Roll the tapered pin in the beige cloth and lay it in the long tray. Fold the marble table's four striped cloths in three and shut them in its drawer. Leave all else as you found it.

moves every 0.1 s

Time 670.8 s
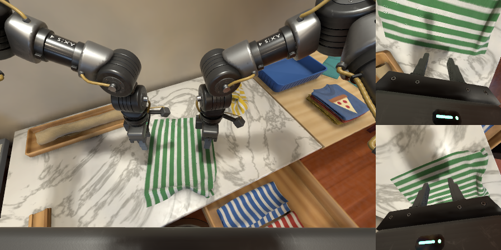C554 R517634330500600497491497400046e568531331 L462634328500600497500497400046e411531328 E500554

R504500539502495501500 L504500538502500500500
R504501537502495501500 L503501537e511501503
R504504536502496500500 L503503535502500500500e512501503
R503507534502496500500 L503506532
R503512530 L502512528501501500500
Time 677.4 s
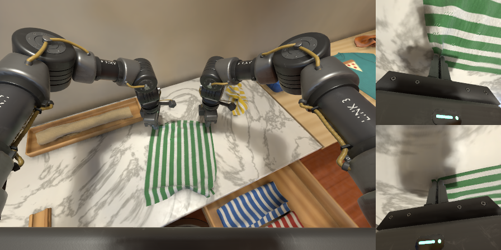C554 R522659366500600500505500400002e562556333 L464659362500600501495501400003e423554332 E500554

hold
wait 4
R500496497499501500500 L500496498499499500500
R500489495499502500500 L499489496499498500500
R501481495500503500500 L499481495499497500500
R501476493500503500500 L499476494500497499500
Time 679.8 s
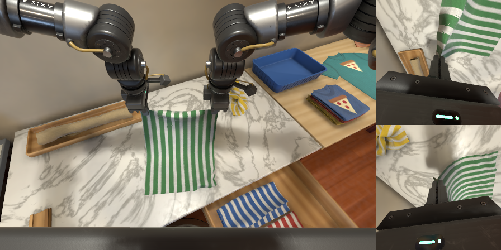C554 R522615349501599515500515401002e577522328 L463615347500599514500514401003e409520324 E500554

R500472496505500500500e499467488 L500472498505500500500
R500471498505500500500e499469488 L500471500506500500500
R500471500506500500500 L499471502506499500500
R500471503506500500500 L500471504506500500500
R500471504506500500500 L501471505506500500500e500476488
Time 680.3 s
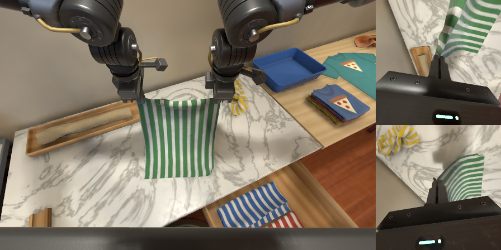C554 R522598348500597525500525403002e578507322 L463598347501597525500525403003e407510319 E500554

R500471504506500500500 L500471505507500500500e503471485
R500471503507500500500e498474485 L500471504507500500500e503470484
R500470503507500500500e496469481 L500470503507500500500e502475485
R500470503507500500500e497473482 L500470504506500500500e500480486
R499472505506500500500 L500471507506500500500
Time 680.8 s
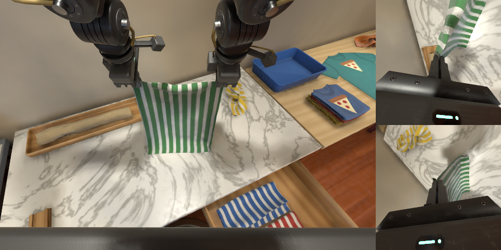C554 R522583350500593537500537407002e577494315 L463582350501593536500536407003e407496312 E500554

R500473509506500500500 L500473511506500500500
R501475514506500500500 L500476514506500500500
R501477517506500500500 L500477517506500500500
R500479520506500500500 L500479520506500500500
R500480522506500499500 L500480522506500500500
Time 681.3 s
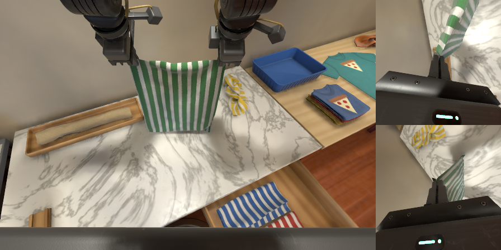C554 R522571356500589545500545411002e578488310 L463571356501589545500545411003e407491307 E500554

R500481523506500499500 L500480523506500500500
R500481523505500500500 L499481523505500500500
R500484519505500500500e498495496 L499484519505500500500
R500488514504500500500e497495496 L500488514504500500500
R500492507 L500493508
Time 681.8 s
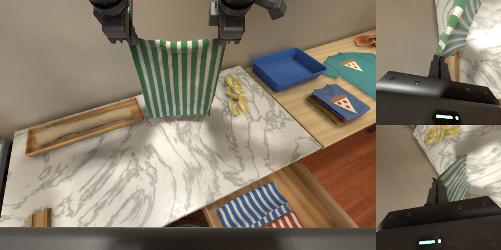C554 R522561367501585553500553415002e576486308 L463561368501585553500553415003e408490306 E500554

R500497502
hold
hold
hold
hold
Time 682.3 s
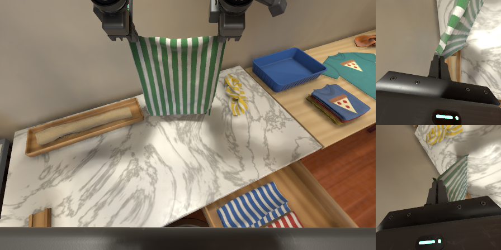C554 R522560368501584554500554416002e576486308 L463560368501584554500554416003e408490306 E500554

hold
hold
hold
hold
hold
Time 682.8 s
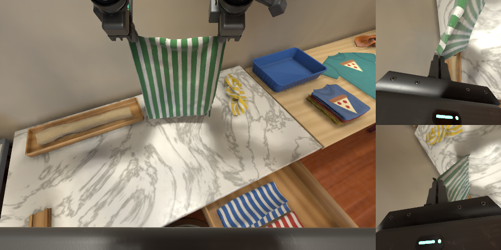C554 R522560368501584554500554416002e576486308 L463560368501584553500553416003e408490307 E500554

hold
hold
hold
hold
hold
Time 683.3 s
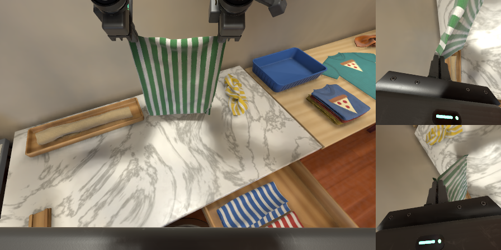C554 R522560368501584554500554416002e576486308 L463560368501584553500553416003e408490307 E500554

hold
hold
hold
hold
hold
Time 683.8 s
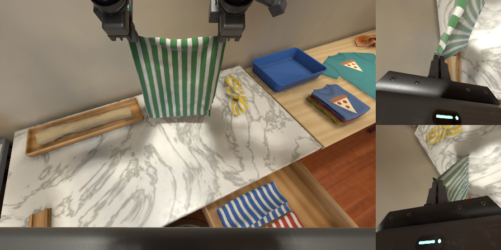C554 R522560368501584554500554416002e576486308 L463560368501584553500553416003e408490307 E500554

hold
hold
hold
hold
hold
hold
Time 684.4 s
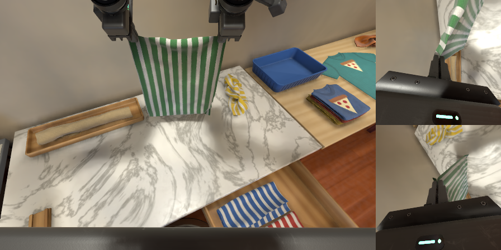C554 R522560368501584554500554416002e576486308 L463560368501584553500553416003e408490307 E500554

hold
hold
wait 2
R500500501 L500500501
R500503506502500500500 L501502505502499500500e504499501
R500506512503500500500 L501505511503499501500e506502504
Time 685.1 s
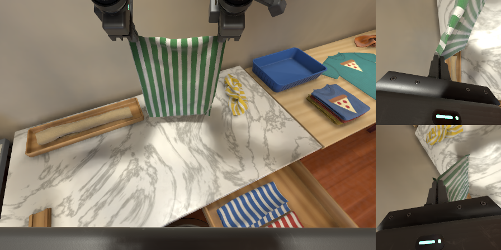C554 R522561369501584554500554416002e576487309 L463561369500584554501554416003e409490307 E500554

R501508518504500501500 L501508518504500501500e505506507
R501509522504500501500 L501511522504500500500
R501511523504500500500 L501511523504500500500
R500512520505500500500 L500511520504500500500
R499511513 L500511513504500500500
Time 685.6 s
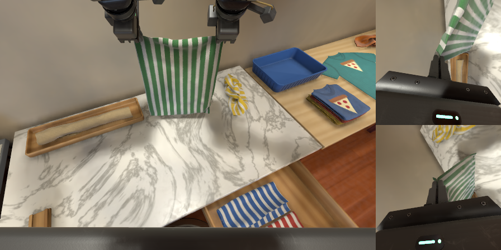C554 R523566379500580560500560420002e575492313 L463566379500580559501559420003e411494311 E500554

R500511506 L501511506
R500513499 L501512499
R500514494 L500514494
R500513491499500500500 L500514491499500500500
R500512488498500500500 L500512488498500500500
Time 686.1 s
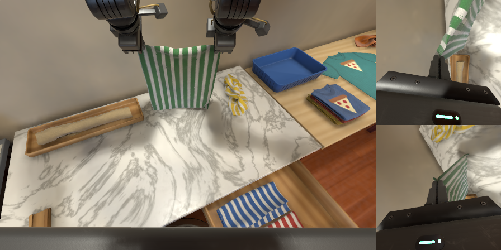C554 R522573379500580561500561420002e575496316 L463573379500579561501561421003e411498314 E500554

R500511483497500500500 L500510483496500501500
R500509479496500500500e501497498 L500509479495500500500e499496497
R500508478495500500500e501496497 L500508478495500500500
R500508477494500500500 L500507477495500500500
R500509478495500500500 L500509478495500500500
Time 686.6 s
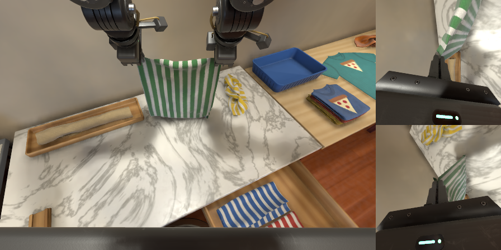C554 R522578369500584554499554416002e576495316 L463578369499584554500554416003e410497313 E500554

R500510479495500500500 L500510479495500500500
R500512479495500500500 L500512479495500500500
R500513479495500500500 L500514479495500500500
R500515479495500500500 L500516479495500500500
R500517481495500500500 L500517481495500500500
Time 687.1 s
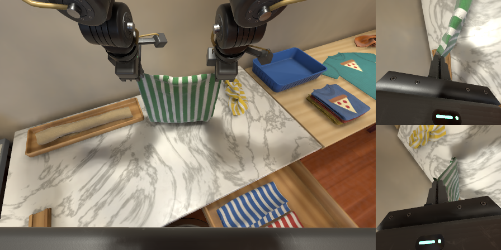C554 R522584358500588547499547412002e576497316 L463584358500588547500547412003e409499314 E500554

R500518481495500500500 L500518481495500500500
R500518482495500500500e497504503 L500518481495500500500
R499518481495500500500 L500518481495500500500
R499518481496500500500 L500518481496500500500
R500518481496500500500 L500518481496500500500e504505504
